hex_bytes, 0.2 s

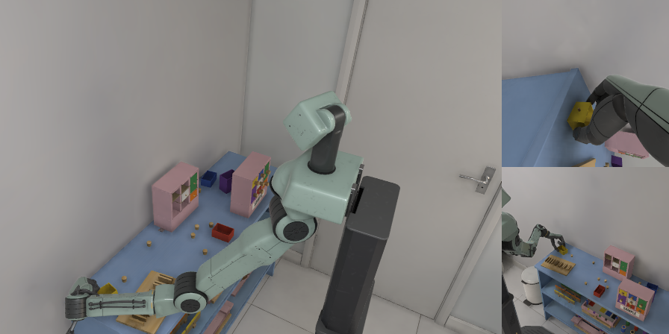R -442 1347 1055, 41 77 49, -77 0 64, 31, tips 19 22 149, 20 91 150, 8 52 90, -14 48 80. Base. Camera 1375, 4 57 82, 100 -8 0

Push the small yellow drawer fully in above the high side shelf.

800800800800800800E1B80A8DD7DB81972C7DB8047FE7D08008007CC800800800
